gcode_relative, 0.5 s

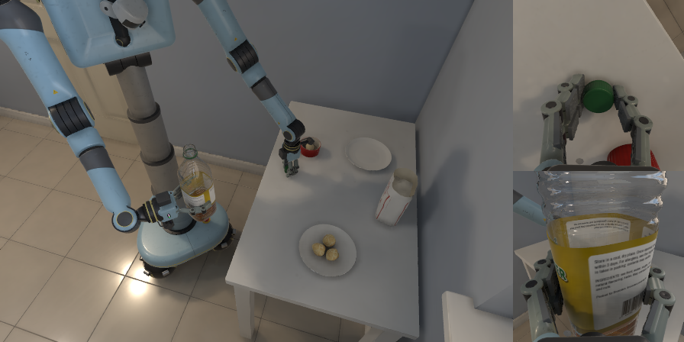R 484 53 295, 6 100 -1, 100 -6 1, 79. L 328 459 9, -2 0 -100, -100 3 2, 34. Camera 1064 -95 1075, -57 31 -76, 48 88 0

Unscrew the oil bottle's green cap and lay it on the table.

T1 G91 G1 X0.3 Y-0.2 Z0.0 A0.0 B0.0 C0.0 S66.5
T2 G91 G1 X0.4 Y-0.2 Z2.4 A-0.2 B0.1 C0.0 S25.2
